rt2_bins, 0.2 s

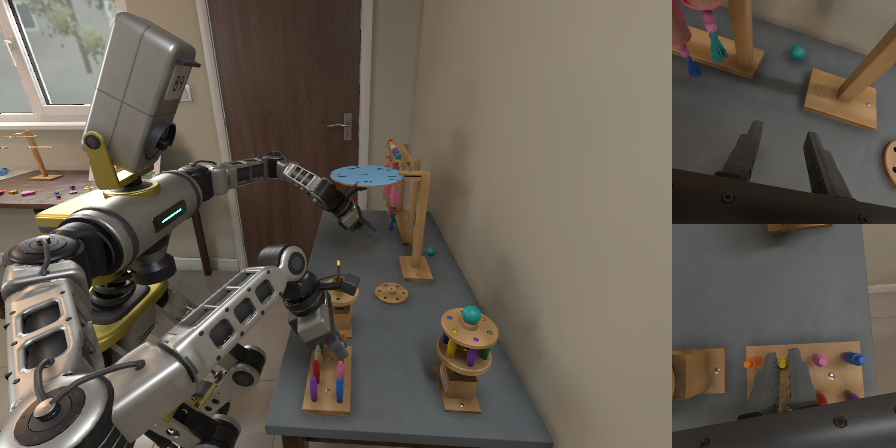R 491 -160 64, 43 8 -90, 19 -98 0, 11. L 559 289 77, 72 9 -69, 13 -99 0, 42. Base. Camera 527 -586 513, -9 90 -42, 100 9 -1

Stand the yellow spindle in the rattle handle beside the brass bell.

0 132 138 150 128 128 133 255 128 128 128 128 128 128 157 128 128 128
